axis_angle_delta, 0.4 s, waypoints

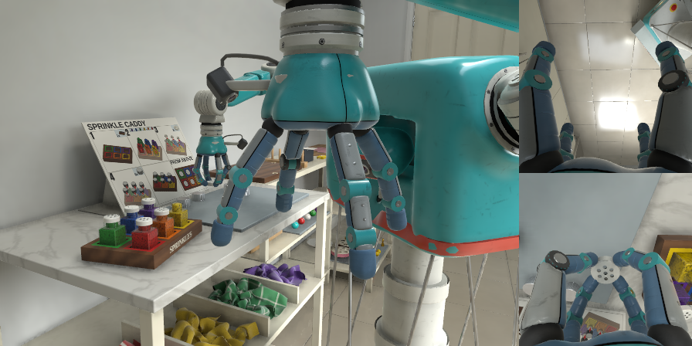R 351 -419 112, -1 0 -100, 96 27 -1, 28, tips 0 -21 122, 20 0 122, 0 21 122, -21 0 122. L 394 372 240, 0 0 -100, 0 -100 0, 126, tips 0 73 123, 73 0 123, 0 -73 123, -73 0 123. Base. Camera 516 646 335, -27 -95 -18, -96 27 1

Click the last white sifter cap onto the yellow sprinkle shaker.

right position: 7.5 7.8 0.0; rotation: 0.98 -0.18 -0.09 0.6; gripper: 1.3; thumb: 0.0 0.5 -0.2; index: -1.0 -0.2 -0.3; middle: 0.0 -1.0 -0.4; ring: 1.1 -0.2 -0.4
left position: 0.0 0.0 0.0
base: 0.0 0.0 -0.1
